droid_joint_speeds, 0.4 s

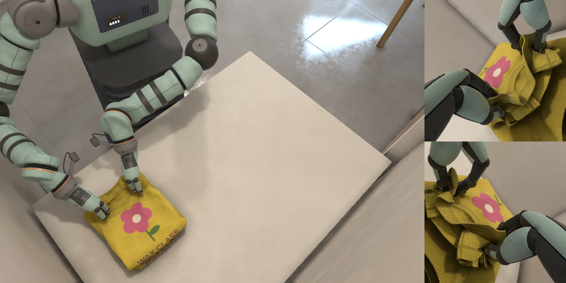R joints 18 49 -7 105 74 -63 10, 524 -311 83, 20 10 -97, 87 44 23, 0, tips 14 36 103, 20 48 106, 3 43 104. L joints 88 -4 -87 66 53 -87 121, 500 -202 84, 23 -3 -97, -96 15 -24, 2, tips 10 -33 104, 16 -47 105, 4 -49 105. Torso joints 241. Base. Camera 900 -225 996, -40 28 -87, 51 86 4

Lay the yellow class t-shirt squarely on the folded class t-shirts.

[0.01, 0.02, -0.01, -0.01, 0.05, 0.00, -0.07, 1.00, 0.000, 0.000, 0.000, 0.000, 0.000, 0.000, 0.000, 0.000, 0.000, 0.00, -0.02, 0.03, 0.00, 0.03, -0.08, 0.05, 1.00, 0.000, 0.000, 0.000, 0.000, 0.000, 0.000, 0.000, 0.000, 0.000, 0.000, 0.000, 0.000, 0.000]
